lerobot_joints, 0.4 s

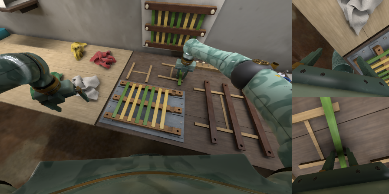R joints 83 23 -88 44 110 -93 68, 634 -262 23, 0 -1 -100, -32 -95 1, 35. L joints 66 74 -62 129 118 -113 113, 376 323 128, 0 0 -100, 39 -92 0, 110. Torso joints 298. Base. Camera 152 -2 519, 54 -2 -84, -3 -100 0
{"right_j1.pos": 83.4, "right_j2.pos": 23.0, "right_j3.pos": -87.5, "right_j4.pos": 44.2, "right_j5.pos": 109.7, "right_j6.pos": -92.8, "right_j7.pos": 68.3, "right_grip.pos": 32, "left_j1.pos": 66.3, "left_j2.pos": 73.7, "left_j3.pos": -62.1, "left_j4.pos": 128.6, "left_j5.pos": 118.0, "left_j6.pos": -113.3, "left_j7.pos": 112.8, "left_grip.pos": 100, "t1.pos": 297.8, "forward.pos": 0.0, "left.pos": 0.0, "turn_left.pos": 0.0}

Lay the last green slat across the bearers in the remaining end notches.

{"right_j1.pos": 83.3, "right_j2.pos": 23.4, "right_j3.pos": -87.6, "right_j4.pos": 45.0, "right_j5.pos": 109.2, "right_j6.pos": -92.2, "right_j7.pos": 68.5, "right_grip.pos": 0, "left_j1.pos": 66.2, "left_j2.pos": 73.7, "left_j3.pos": -62.1, "left_j4.pos": 128.6, "left_j5.pos": 118.0, "left_j6.pos": -113.3, "left_j7.pos": 112.8, "left_grip.pos": 100, "t1.pos": 297.8, "forward.pos": 0.1, "left.pos": 0.1, "turn_left.pos": 0.0}
